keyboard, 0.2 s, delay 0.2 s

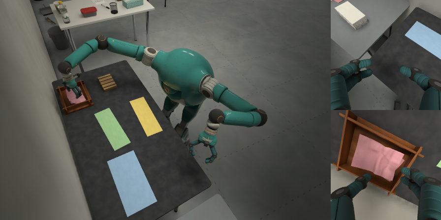R -578 1031 952, -11 99 8, 84 13 -53, 66, tips 0 -42 146, 12 41 146, -12 41 146. L 213 948 453, -25 82 -52, -90 0 43, 56, tips 0 37 134, 12 -36 136, -12 -36 136. Base. Camera 1136, 3 78 62, 100 -4 0

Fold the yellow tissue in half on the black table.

R> a1 r1 w1 k1 q16 l2
